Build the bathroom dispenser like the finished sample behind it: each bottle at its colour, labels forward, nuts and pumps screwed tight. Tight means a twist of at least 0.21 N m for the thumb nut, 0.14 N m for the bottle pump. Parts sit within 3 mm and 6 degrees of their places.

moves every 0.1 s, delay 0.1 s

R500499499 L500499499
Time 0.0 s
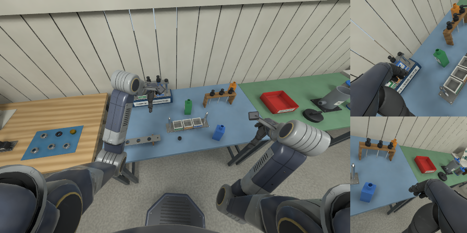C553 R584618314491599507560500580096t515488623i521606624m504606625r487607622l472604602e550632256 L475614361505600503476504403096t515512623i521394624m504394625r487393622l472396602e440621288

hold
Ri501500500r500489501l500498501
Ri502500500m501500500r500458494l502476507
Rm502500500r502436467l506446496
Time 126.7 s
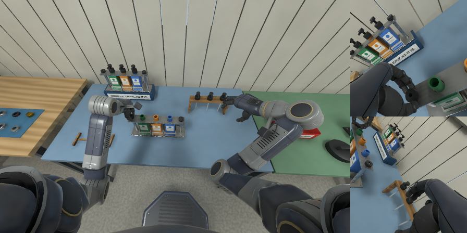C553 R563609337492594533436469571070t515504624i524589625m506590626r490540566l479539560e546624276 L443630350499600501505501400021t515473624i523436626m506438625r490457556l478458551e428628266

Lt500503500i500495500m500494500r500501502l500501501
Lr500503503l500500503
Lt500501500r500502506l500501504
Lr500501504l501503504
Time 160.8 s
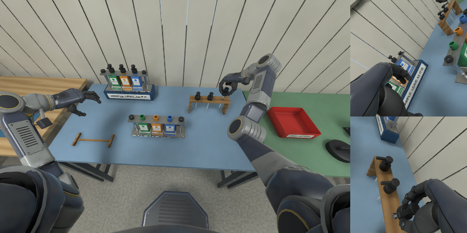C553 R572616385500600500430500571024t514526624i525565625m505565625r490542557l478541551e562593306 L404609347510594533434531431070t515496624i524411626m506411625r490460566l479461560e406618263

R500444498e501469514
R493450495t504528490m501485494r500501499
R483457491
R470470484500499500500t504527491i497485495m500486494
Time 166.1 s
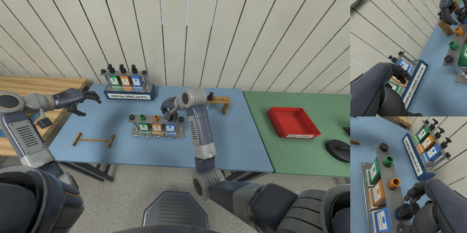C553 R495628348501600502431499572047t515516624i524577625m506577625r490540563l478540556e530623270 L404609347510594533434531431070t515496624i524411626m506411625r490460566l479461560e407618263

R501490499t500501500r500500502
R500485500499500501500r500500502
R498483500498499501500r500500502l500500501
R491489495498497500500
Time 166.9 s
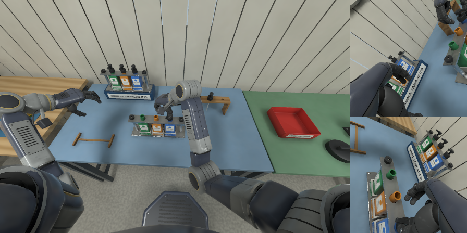C553 R485621347500600500425500566048t514515624i524577625m506577625r490541566l478539559e525618276 L404609347510594533434531431070t515496624i524411626m506411625r490460566l479461560e406618264

R487499516500495501500
R496500519500494501500
R504500520501494500500t500503500
R512500517501494500500
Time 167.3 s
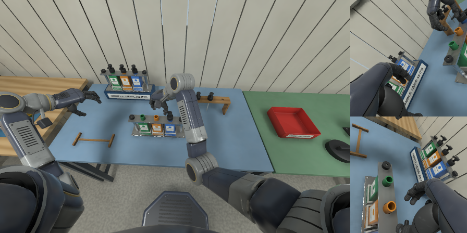C553 R483622355500600500419500559047t516515624i524577625m506577625r490540566l479539560e524613282 L404609347510594533435531431070t515496624i524411626m506411625r490460566l479461560e407618263

R518499511501494501500t499503500
R522499503500495501500
R522500496500494500500t498500501
R519501488500494500500t497498501
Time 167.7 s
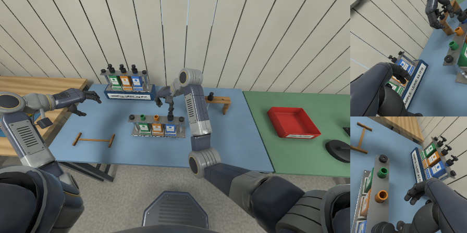C553 R491621357500600500414500551043t516520624i524577625m506577625r490540566l479539560e527613285 L404609347510594533434531431070t515496624i524411626m506411625r490460566l479461560e407618263

R515500481500494500500
R508500477500494500500t498496500
R501500476500494500500t500496500e498507489
R492500477500494500500
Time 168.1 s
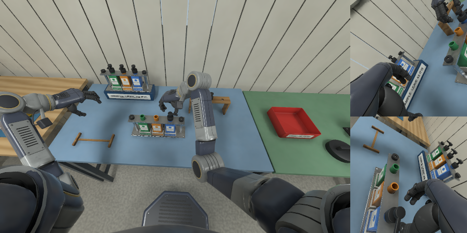C553 R494622350500600500410500545044t513518625i524577625m506577625r490540566l479539560e529616282 L404609347510594533434531431070t515496624i524411626m506411625r490460566l479461560e406618263

R485500481499494500500t502497500
R480500488499494500500t503498500
R478499496500495500500
R479499504500495500500t504502499
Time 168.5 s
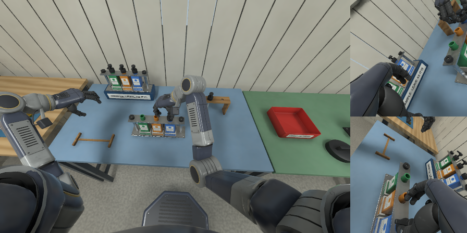C553 R487622344500600500407500536049t513513625i524577625m506577625r490540566l479539560e527617279 L404609347510594533434531431070t515496624i524411626m506411625r490460566l479461560e406618263

R483499511500494500500
R490499516501494500500t502504499
R498499519501494501500t500505500
R506500519500494501500
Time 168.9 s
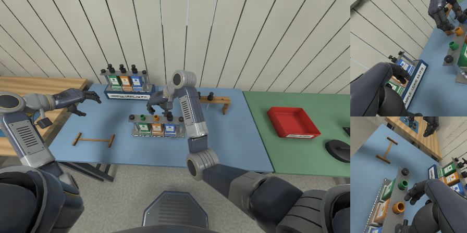C553 R481622349501600500404500528048t518514624i524577625m506577625r490540566l479539560e525613283 L404609347510594533435531431070t515496624i524411626m506411625r490460566l479461560e407618263

R513500516500495500500t498504500
R519500510501495500500t497502500
R523500503501494501500t496500500
R523500494500494500500t496498500
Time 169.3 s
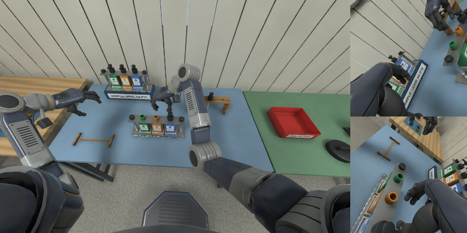C553 R488622355500600500402500518042t516520624i524577625m506577625r490540566l479539560e528609289 L404609347510594533434531431070t515496624i524411626m506411625r490460566l479461560e407618263

R520500486500494500500t497497500
R514500480500494500500t499496501
R507500476500494500500t500495501
R498500475500494500500
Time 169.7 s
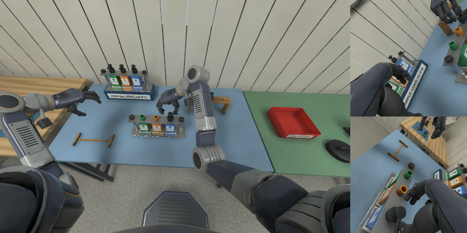C553 R493622349500600501401500510044t513518624i524577625m506577625r490540566l479539560e530612288 L404609347510594533434531431070t515496624i524411626m506411625r490460566l479461560e407618263

R494500479499495500500t502497500
R501501496499497500500t503498500
R509503513t504500500
R509509513t502501500
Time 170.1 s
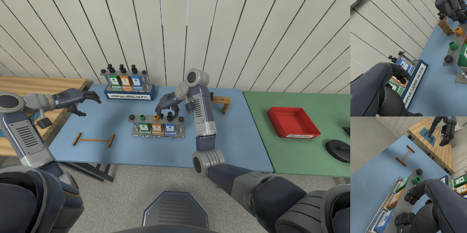C553 R493623345500600500400500504048t514514625i524577625m506577625r490540566l479539560e530614285 L404609347510594533435531431070t515496624i524411626m506411625r490460566l479461560e407618264

R504514504t500502500
R501513499
R500509498
R501505499
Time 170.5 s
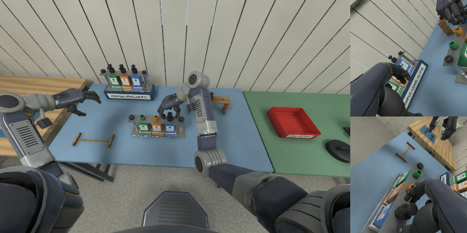C553 R494628347500600500400500504047t515516625i524577625m506577625r490540566l479539560e532615285 L404609347510594533434531431070t515496624i524411626m506411625r490460566l479461560e406618263

hold
hold
hold
Rt500504500i500496500m500496500
Rt500512500i500488500m500488500
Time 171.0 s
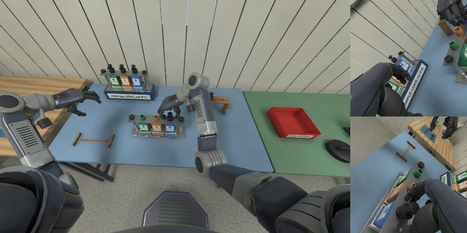C553 R495629347500600500400500504046t515516625i524577625m506577625r490540566l479539560e532615285 L404609347510594533434531431070t515496624i524411626m506411625r490460566l479461560e407618263

Rt500512500
Rt500512500i500488500m500488500
Rt500504500i500497500m500495500
Rt501513496i499496498m500496498r500500498l500501499
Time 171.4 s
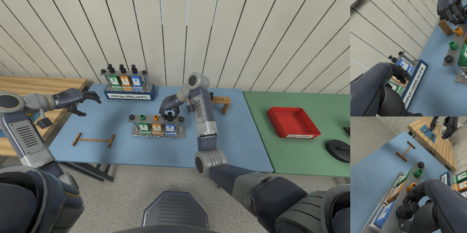C553 R495629347500600500400500504027t515525625i524567626m506567626r490540566l479539560e532615285 L404609347510594533434531431070t515496624i524411626m506411625r490460566l479461560e407618263

Rt503525491i498491496m500492495r500500497l500500497
Rt504533486i498485495m500487493l501500497
Rt503530488r500500497l501500497
Rt503531488i498482495m499484494r500500497l501501497
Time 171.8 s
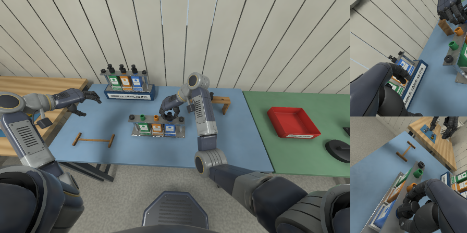C553 R495629347500600500400500504025t515528624i524567625m506567625r490540564l479539557e532615285 L404609347510594533434531431070t515496624i524411626m506411625r490460566l479461560e407618263

R500499498500501500500r500500497
R500499498500510500500t503523492i497486496m499487495r500500497l500500498
R501499499500519500500t504522493i498488497m500489496r500500497l500500498e495508487
R501499499500522500500l500500498
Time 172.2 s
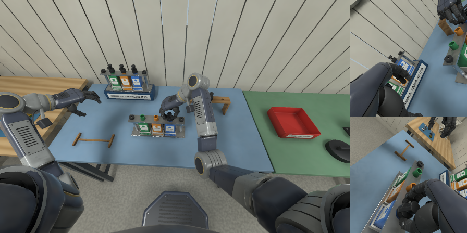C553 R495629347500600500401500514024t514527624i524566625m506566625r490540560l479540554e531617282 L404609347510594533434531431070t515496624i524411626m506411625r490460566l479461560e406618263

R501499499500523500500r500501497l500501498
R501499499500523500500
R501499499501523500500t504525492i497488496m500488495l500501499
R501499499501524500500t506528490i497487495m499486494r499501499l500501499
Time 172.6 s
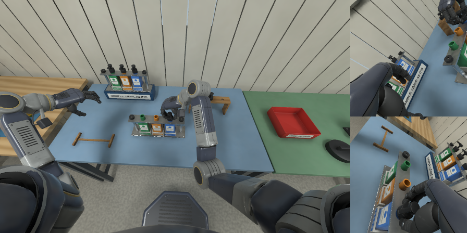C553 R495629347500600500410500544025t513526624i525566625m506567625r491541557l479540552e531620277 L404609347510594533434531431070t515496624i524411626m506411625r490460566l479461560e407618263

R501499499500524500500t507531488i497486495m499485493
R501499499500523500500t509532487i498486495m499484493r499501499
R501499500500523500500t510532488r500502499
R501499500500522500500t511532488m500483493
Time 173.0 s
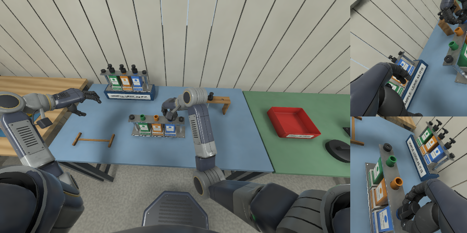C553 R495629347500600500431500572024t510527624i524565625m506567625r490542556l478541551e530623270 L404609347510594533434531431070t515496624i524411626m506411625r490460566l479461560e407618264

R501498499500521500500
R501498499500519500500t513531488i496486495
R501499499500516500500
R501498499500510500500t516532488
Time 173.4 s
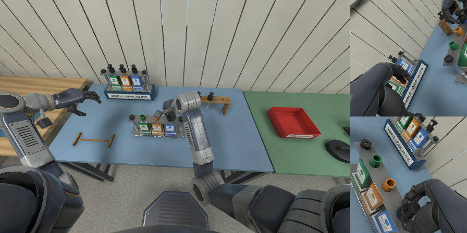C553 R495629347499600500456500590023t508528623i525564625m507567625r490543556l478542551e529624267 L404609347510594533434531431070t515496624i524411626m506411625r490460566l479461560e407618263

hold
Rt519532487
hold
R502499500t514525492i497490497m499486495
Rt505509498i499496499m499495498
R502500500t499499500i500501500m500501500
Rt500498500i500502500m500502500
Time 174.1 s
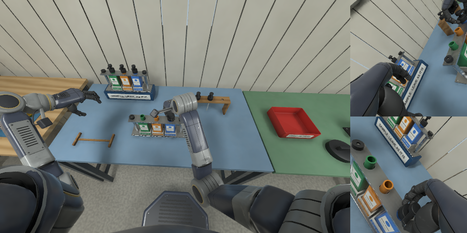C553 R494629347499600500463500593023t508528624i525564625m507567625r490543556l478542551e529624266 L404609347510594533434531431070t515496624i524411626m506411625r490460566l479461560e407618264

R502500499t500497500i500503500m500503500
Rt501497500i500504500m500504500
R501497498t504488500i500513500m500511500r500498504l500500503
R500485498t506482500i499521500m500518500r500499503l500499503
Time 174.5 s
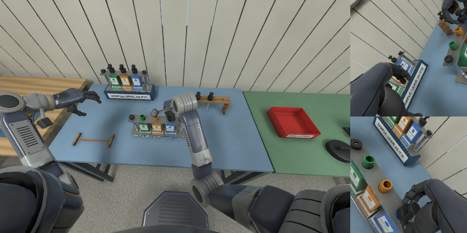C553 R495629348499600500464500593030t507524624i525567625m507570625r490543556l478542551e529624266 L404609347510594533434531431070t515496624i524411626m506411625r490460566l479461560e407618263

R502472500501500500500m500515500r500498507l501498506e488490511
R511467505506499501500t504491500i498509500r500499504l500499504
R520470510511497503500r500500504l500500503
R529479514514496504500m499500500r500500502l500500502
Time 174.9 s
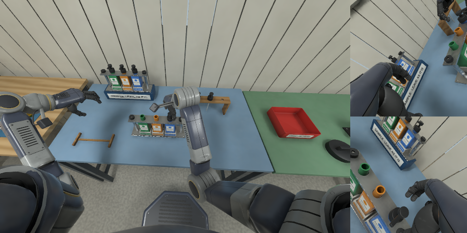C553 R497620349499600504464496593066t513507624i524587625m507587625r490541562l479540556e526622270 L404610347510594533434531431070t515496624i524411626m506411625r490460566l479461560e407618263

R535488518516495504500r500500502
R541493522515494503500
R544495525513492501500r500500502l500500501
R545497528510491498500r500499501
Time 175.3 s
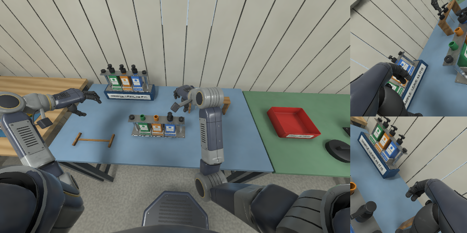C553 R511613358493596526458474587067t514506624i523587625m506588625r490541564l478540558e533625269 L404609347510594533434531431070t515496624i524411626m506411625r490460566l479461560e406618264

R545499529506491495500r500499501
R545502529502490494500l501499501
R545504529498490493500
R543507529493491494500e514474540
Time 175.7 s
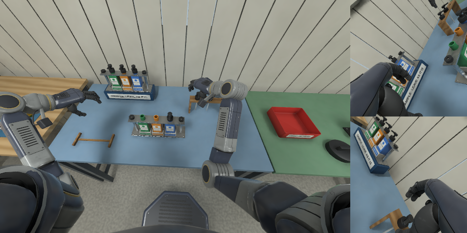C553 R530613371494594533444469577067t514506624i523587625m506588625r490540566l478539559e539621279 L404609347510594533434531431070t515496624i524411626m506411625r490460566l479461560e406618263

R540509527488492495500
R533509523485493496500
R526509518484495497500
R519508512486497497500
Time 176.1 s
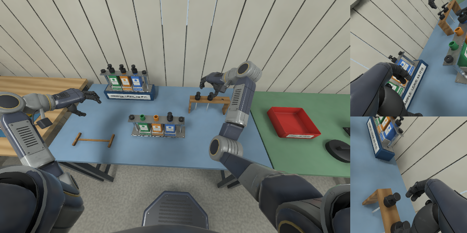C553 R548617383498599516432487572067t514506624i523587625m506588625r490540566l479539560e547608296 L404609347510594533434531431070t515496624i524411626m506411625r490460566l479461560e406618263

R513506508490499498500
R506503503495500499500
R502500500
hold
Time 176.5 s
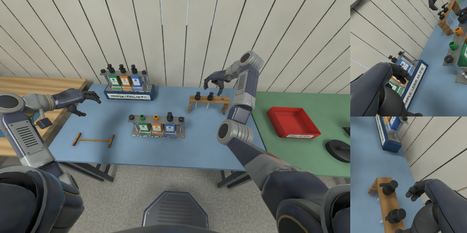C553 R554620386500600500430500571067t514506624i523587625m506588625r490540566l479539560e553598304 L404609347510594533434531431070t515496624i524411626m506411625r490460566l479461560e406618263

hold
R501508499t501506501i500495501m500496500
R501516499t501514501i500487501m500488500
R501519499i500488500m500488500
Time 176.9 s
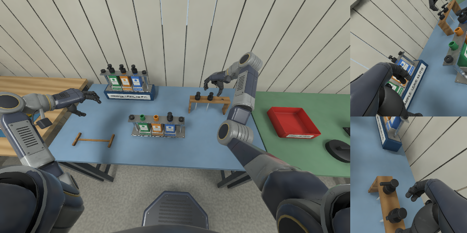C553 R554622386500600500430500571062t515509624i523585626m506586626r490540566l479539560e553599303 L404609347510594533434531431070t515496624i524411626m506411625r490460566l479461560e406618263

R500518499t500510500i500489500m500488500
R500518498t500509500i500487500m500487500
R501517498t500510500i500488500m500488500
R501510499t500510500i500492500m500494500
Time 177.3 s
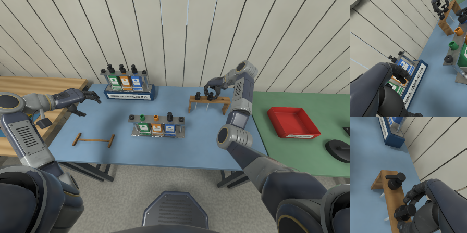C553 R554631386500600500430500571031t515523625i524568626m506569626r490540566l479539560e553602301 L404609347510594533434531431070t515496624i524411626m506411625r490460566l479461560e406618263

Rt500501499i500497499m500499499
Rt500512496i499492497m500494497r500500499l500500499
Rt502524492i498487496m500489495r500500497l500500497
Rt503532488i498484494m500485494l501500497
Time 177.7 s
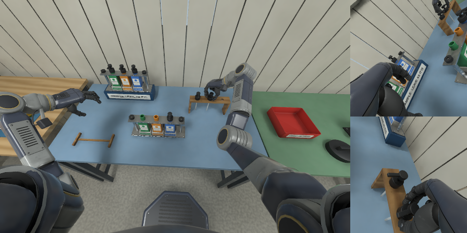C553 R554632387500600500430500571026t515524624i524565625m506566625r490540565l479539559e553603301 L404609347510594533434531431070t515496624i524411626m506411625r490460566l479461560e406618263

Rr500500497
Rt503532488i497483494m499485494r500500497l501501497
hold
Rr500500497
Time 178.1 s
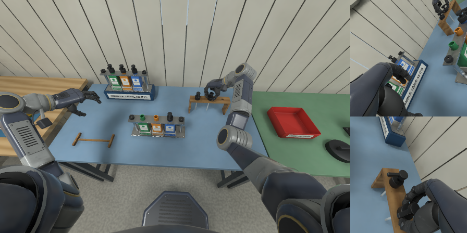C553 R554632386500600500430500571024t515526624i524564625m506565625r490540561l479539555e553603300 L404609347510594533434531431070t515496624i524411626m506411625r490460566l479461560e406618263

Rr500500497l500500498
hold
Rr500501498l500500498
R501498499
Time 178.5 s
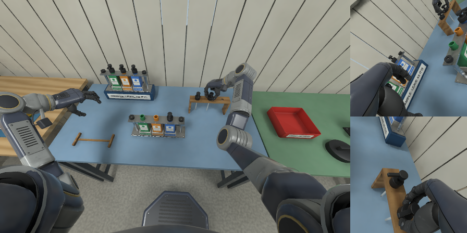C553 R554632386500600500430500571024t515526624i523564625m506565625r491540559l479540553e553603300 L404609347510594533434531431070t515496624i524411626m506411625r490460566l479461560e406618263

R501486499
R501472499t504530489r499501499l500501499
R501459499
R501451498
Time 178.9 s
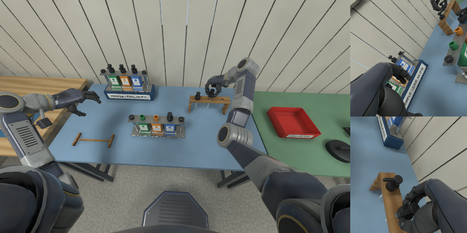C553 R554624386500600500430500571024t515526624i523564625m506565625r490541557l479540552e553601302 L404609347510594533434531431070t515496624i524411626m506411625r490460566l479461560e406618263

R501449498t503530489i498484495r500501499l500501499
R501449499
R500449499500499501500
R496451498e498469513
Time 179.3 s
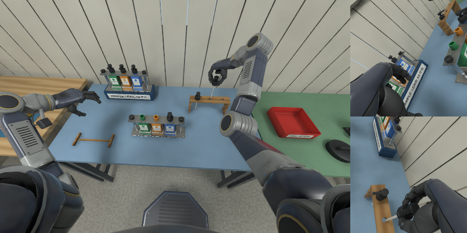C553 R554599386500600500430500571024t516526624i524564626m506565625r490542556l478542551e554588309 L404609347510594533434531431070t515496624i524411626m506411625r490460566l479461560e406618263

R480461495t502528490m500487495r500501499
R463474493
R455486491
R452494490t502527491i498485495
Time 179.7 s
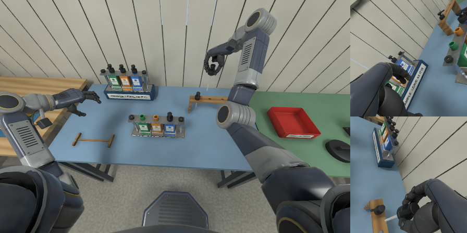C553 R542587385500600500429499571024t515526624i524564626m506565625r490543556l478542551e549583311 L404609347510594533434531431070t515496624i524411626m506411625r490460566l479461560e406618263

R452499486
R453500483
R454500479t503526491
R456500476
